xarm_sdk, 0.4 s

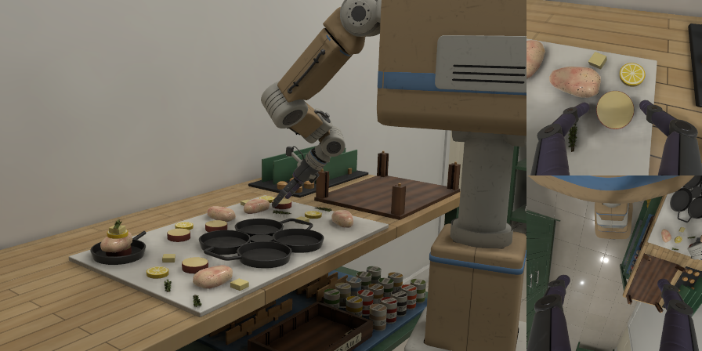R 283 29 536, 0 0 -100, 0 100 0, 126, tips 0 -74 146, 0 74 147. L 268 584 37, 0 63 -78, 100 0 0, 74, tips 0 46 146, 0 -45 147. Base. Camera -1359 -126 544, 88 42 -24, 43 -90 0
right.set_servo_cartesian([282.6, 29.2, 536.1, -179.8, -0.1, -179.9])
right.set_gripper_position(850)
right.move_thumb(0.0, -74.4, 146.1)
right.move_index(0.0, 73.6, 146.7)
left.set_servo_cartesian([268.1, 583.9, 36.8, -179.9, -38.9, 89.9])
left.set_gripper_position(500)
left.move_thumb(0.0, 45.9, 146.0)
left.move_index(0.0, -44.9, 146.9)
base.move(0.0, 0.0, 0.0)

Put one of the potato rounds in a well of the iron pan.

right.set_servo_cartesian([282.6, 29.3, 536.2, -179.9, 0.0, -179.9])
left.set_servo_cartesian([267.4, 584.0, 26.5, -179.9, -38.8, 89.8])
left.set_gripper_position(504)
left.move_thumb(0.0, 46.1, 146.4)
left.move_index(0.0, -45.1, 146.9)
